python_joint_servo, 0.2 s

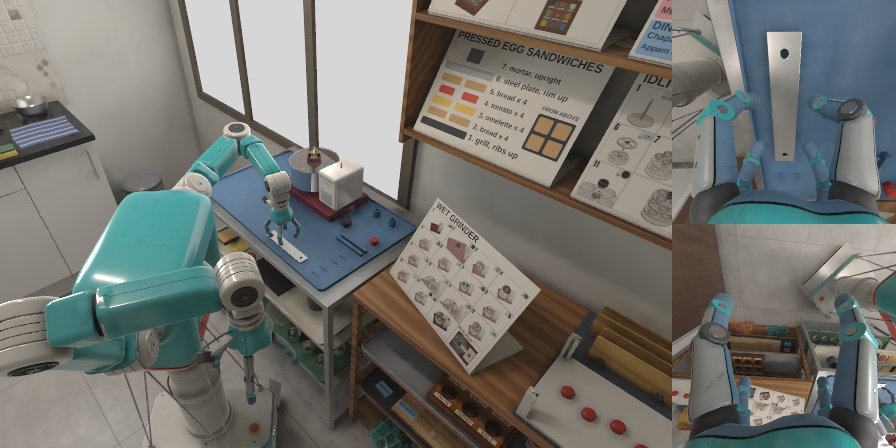R joints 13 147 8 108 -31 87 110, 315 -366 336, 0 0 -100, 0 100 0, 126, tips 0 -73 123, 72 0 123, 0 72 123, -72 0 123. L joints 52 89 -51 139 -91 82 147, 310 330 57, 1 -1 -100, 11 99 -1, 69, tips 0 41 123, 42 0 123, 0 -42 123, -42 0 123. Torso joints 358. Base. Camera 443 -835 1035, 4 78 -63, 100 -5 0
right.servo_j([0.218, 2.564, 0.132, 1.888, -0.540, 1.519, 1.912])
right.gripper.move(0.126)
right.move_thumb(0.000, -0.073, 0.123)
right.move_index(0.072, 0.000, 0.123)
right.move_middle(0.000, 0.072, 0.123)
right.move_ring(-0.072, 0.000, 0.123)
left.servo_j([0.910, 1.560, -0.888, 2.432, -1.584, 1.437, 2.574])
left.gripper.move(0.069)
left.move_thumb(0.000, 0.041, 0.123)
left.move_index(0.042, 0.000, 0.123)
left.move_middle(0.000, -0.042, 0.123)
left.move_ring(-0.042, 0.000, 0.123)
torso.move(0.358)
base.move(0.000, 0.000, 0.000)

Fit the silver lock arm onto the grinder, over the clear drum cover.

left.servo_j([0.880, 1.538, -0.910, 2.417, -1.627, 1.424, 2.569])
left.gripper.move(0.070)
left.move_index(0.041, 0.000, 0.123)
left.move_middle(0.000, -0.041, 0.123)
left.move_ring(-0.041, 0.000, 0.124)
